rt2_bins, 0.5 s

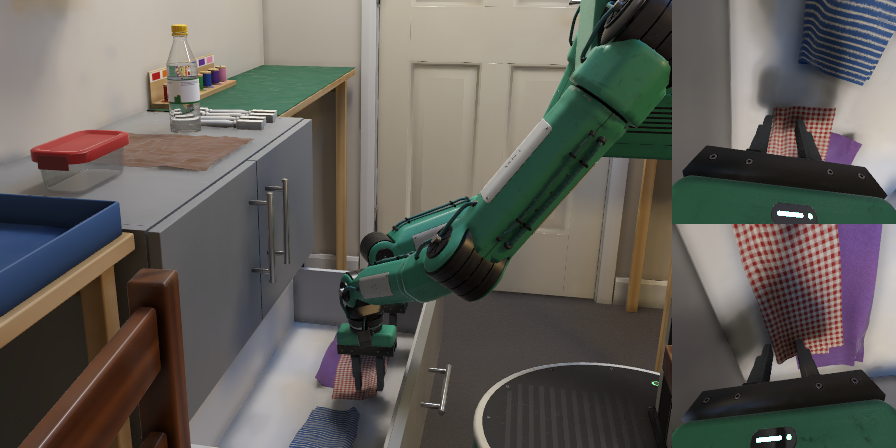R 504 -164 336, -6 0 -100, 100 0 -6, 34. L 497 32 334, -7 0 -100, 100 0 -7, 34. Base. Camera 249 1363 1127, 22 -92 -32, -97 -23 0

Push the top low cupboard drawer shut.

0 117 128 131 128 152 128 177 117 128 131 128 152 128 177 128 128 128
